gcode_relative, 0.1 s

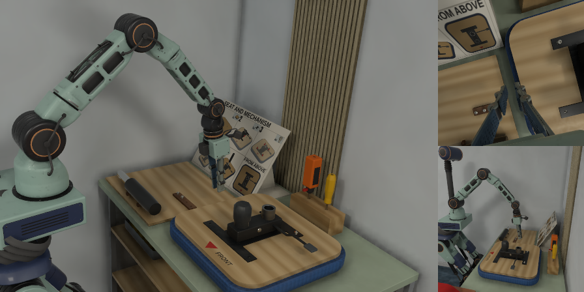R 601 -46 829, 16 -3 -99, -13 -99 0, 20. Base. Camera -390 -1142 1563, 62 69 -37, 76 -65 6

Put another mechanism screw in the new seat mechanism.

G91 G1 X-8.2 Y20.1 Z-0.2
